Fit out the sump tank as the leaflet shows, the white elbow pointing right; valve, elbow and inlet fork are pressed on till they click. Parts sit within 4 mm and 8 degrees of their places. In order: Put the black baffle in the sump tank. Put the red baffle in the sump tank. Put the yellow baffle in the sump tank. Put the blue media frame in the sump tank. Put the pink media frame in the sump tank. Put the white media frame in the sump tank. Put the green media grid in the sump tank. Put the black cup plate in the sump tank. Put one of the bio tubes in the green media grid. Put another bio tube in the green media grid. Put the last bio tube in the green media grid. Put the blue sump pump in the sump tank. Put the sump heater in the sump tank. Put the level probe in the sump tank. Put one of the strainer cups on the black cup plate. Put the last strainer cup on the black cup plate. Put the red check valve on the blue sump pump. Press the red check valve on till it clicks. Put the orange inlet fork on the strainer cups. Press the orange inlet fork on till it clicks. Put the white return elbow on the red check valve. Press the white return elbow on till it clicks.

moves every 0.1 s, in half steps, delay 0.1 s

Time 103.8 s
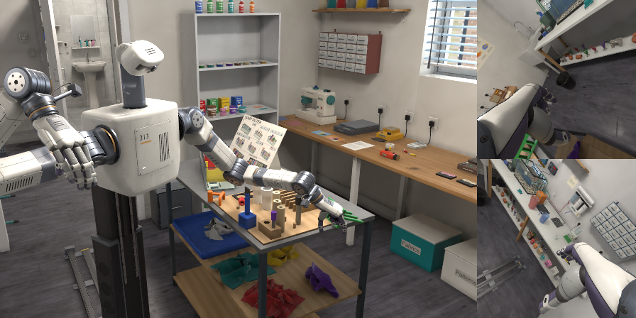C519 R412583471500600500582500442096t515488623i521606624m504606625r487607622l472604602e336596480 L591697617511599511404507527046t515495625i515412626m507456574r490460566l479461559e500657672

L489474592510532493500
L489476592510534493500
L491476591512534492500
L500476586513532494500
L508474585513534494500
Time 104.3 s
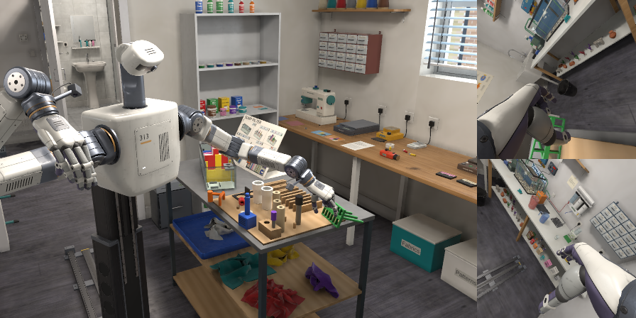C519 R412583471500600500582500442096t515488623i521606624m504606625r487607622l472604602e336596480 L589690642523596516418510557046t515495625i515412626m507456574r490460566l479461559e494639699

L522474581510534493500
L534476573510532493500
L548478565511530494500
L561478558511528494500
L564480549510524493500
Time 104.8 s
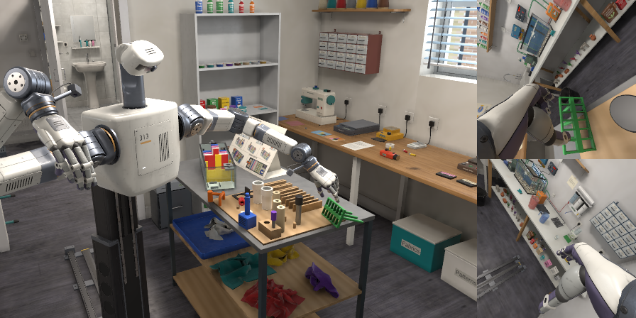C519 R412583471500600500581500442096t515488623i521606624m504606625r487607622l472604602e336596480 L598683665536592518443506582046t515495625i515412626m507456574r490460566l479461559e498612709

L561484539508522493500
L558486532507520496500
L559486527507520496500
L561486527507520496500e547548437
L561486527507520496500e555538424
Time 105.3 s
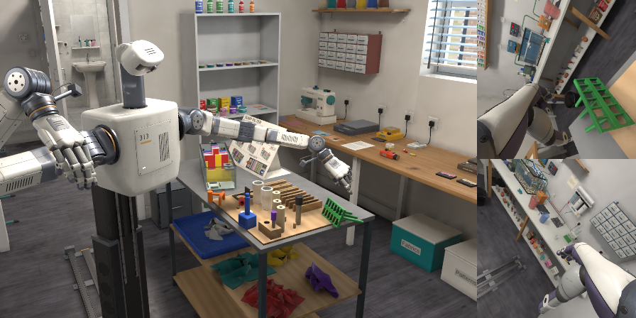C519 R412583471500600500582500442096t515488623i521606624m504606625r487607622l472604602e336596480 L614678674543589517458503591046t515495625i515412626m507456574r490460566l479461559e506621700

L548498520507516496500
L533512512505510496500
L517512507
hold
hold
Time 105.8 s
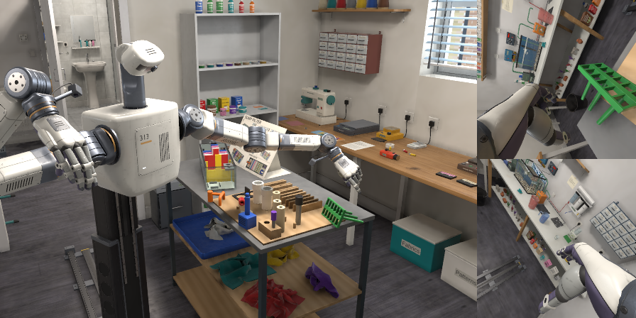C519 R412583470500600500581500442096t515488623i521606624m504606625r487607622l472604602e336596480 L625679678547587514470500595046t515495625i515412626m507456574r490460566l479461559e518626684

hold
hold
R502506499e500506500 L501506502e500506500
R500520500e500520500 L501520502e502518499
R500536500e498534501 L500536500e501532497
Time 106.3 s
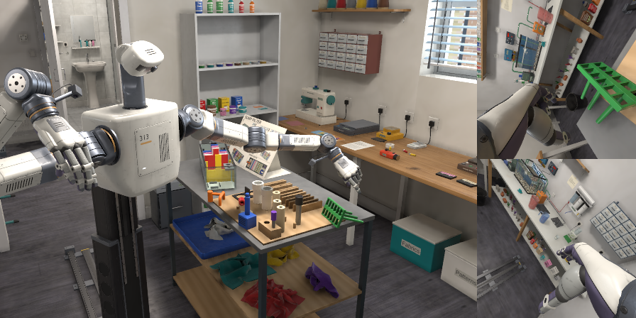C519 R412585471500600500582500442096t515488623i521606624m504606625r487607622l472604602e336596480 L625680679548587515470500595046t515495625i515412626m507456574r490460566l479461559e518627684

R500546500e495542504 L501546497e503540495
R500546500e495544504 L501548497e503542495
R500540500e498540501 L500542500e502540499
R500538500e500538500 L501536502e501538502
R500540500e500540500 L501538502e501540502
